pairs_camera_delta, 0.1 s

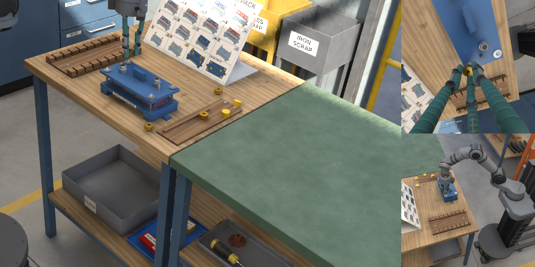R -230 -268 1811, -10 82 56, -39 48 -78, 26. Base. Camera 1812, 10 -82 -57

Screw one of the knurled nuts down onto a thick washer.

position x=-2 y=+4 z=+4 rotation rx=+0.3 ry=-2.9 rz=-2.0 grip=-9
